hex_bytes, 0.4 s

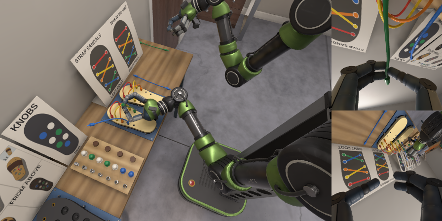R 32 507 690, -70 48 -53, 41 -35 -84, 26, tips 0 -22 130, 12 21 131, -12 21 130. L -153 590 355, -97 -24 5, -13 34 -93, 0, tips 0 10 130, 12 -7 131, -12 -8 131. Base. Camera 1586, 3 87 49, 100 -3 0

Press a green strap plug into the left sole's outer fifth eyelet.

800800800800800800C9980080080080080080080080080082983E7AA6497743C6FEF800800800800800800800800800800800800
